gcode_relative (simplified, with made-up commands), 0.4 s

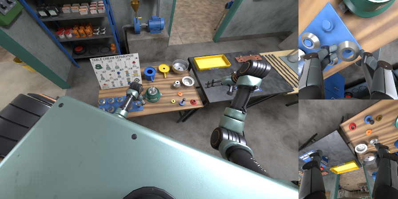R 607 -262 335, 27 3 -96, -9 100 0, 126, tips 0 -75 146, 12 74 147, -12 74 147. L 424 245 81, 0 2 -100, -17 -98 -2, 53, tips 0 35 146, 12 -34 147, -12 -35 147. Base. Camera 112 23 872, 42 17 -89, 37 -93 0

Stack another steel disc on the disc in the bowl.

T1 G91 G1 X0.1 Y0.0 Z0.0
T2 G91 G1 X50.0 Y-21.2 Z68.2 A0.0 B0.0 C0.0 S38.1
